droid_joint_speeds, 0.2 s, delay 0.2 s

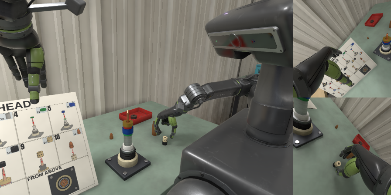R joints 117 67 -109 138 -111 67 -118, 393 -200 52, 0 -1 -100, 97 24 0, 44, tips 15 17 125, 24 76 126, 7 76 125, -10 40 66, -22 39 60. L joints -22 124 64 101 116 -80 24, 410 244 318, 2 0 -100, -94 34 -2, 96, tips 15 12 123, 21 -106 124, 4 -106 125, -13 -107 122, -28 -104 102. Torso joints 226. Base. Camera -25 335 429, 68 -67 -30, -70 -72 3

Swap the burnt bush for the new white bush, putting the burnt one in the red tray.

[-0.16, 0.01, -0.07, 0.03, -0.25, -0.07, 0.10, 0.67, 0.000, 0.011, 0.000, 0.000, -0.013, 0.000, 0.000, -0.005, 0.000, 0.000, 0.000, 0.000, 0.000, 0.000, 0.000, 0.00, 0.00, 0.00, 0.00, 0.00, 0.00, 0.00, 0.00, 0.000, 0.000, 0.000, 0.000, 0.000, 0.000, 0.000, 0.000, 0.000, 0.000, 0.000, 0.000, 0.000, 0.000, 0.000, 0.000, 0.000, 0.000, 0.00]
